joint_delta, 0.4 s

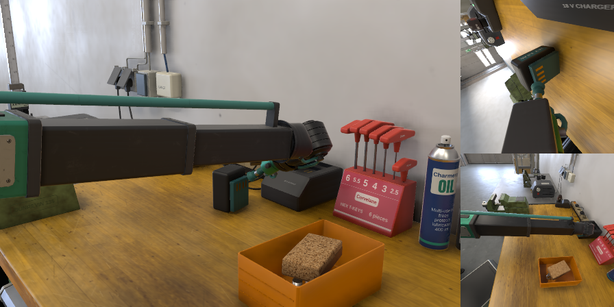R joints 43 82 216 216 53 -94 -13, 798 -477 90, 43 69 -58, -30 -49 -82, 40. Torso joints 636. Camera -246 -548 444, 96 11 -27, 11 -99 -1

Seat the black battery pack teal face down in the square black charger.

R467543492492328528546500
